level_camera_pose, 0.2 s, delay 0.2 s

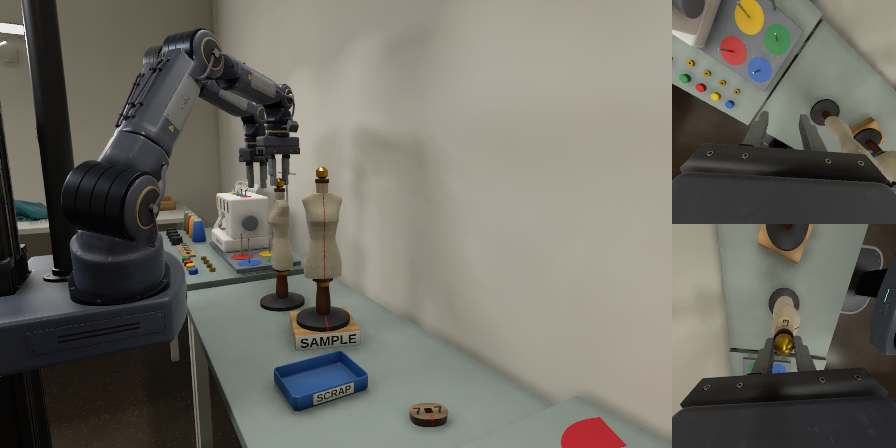R -158 72 1123, 0 100 0, -78 0 -63, 27. L -261 97 1333, 0 100 0, 85 0 -53, 44. Base. Camera 429, 0 17 99, 100 0 0
R460518531500600500422500437027 L435524583500600500585500447044 B500500500

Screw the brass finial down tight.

R460518531500600500401500483042
